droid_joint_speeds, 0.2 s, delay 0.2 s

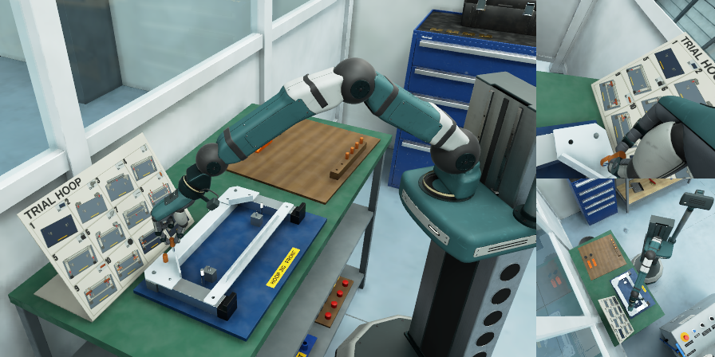R joints 8 48 76 19 0, 758 -86 950, -1 0 -100, 99 -14 0, 1, tips 15 35 124, 16 57 125, 7 45 63. Torso joints 647. Base. Camera 817 875 1746, -25 -80 -55, -95 30 1

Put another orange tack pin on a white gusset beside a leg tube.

[-0.06, 0.16, -0.06, -0.10, 0.00, 1.00, 0.000, 0.000, 0.000, 0.000, 0.000, 0.000, 0.000, 0.000, 0.000, 0.000, 0.000, 0.000, 0.00]
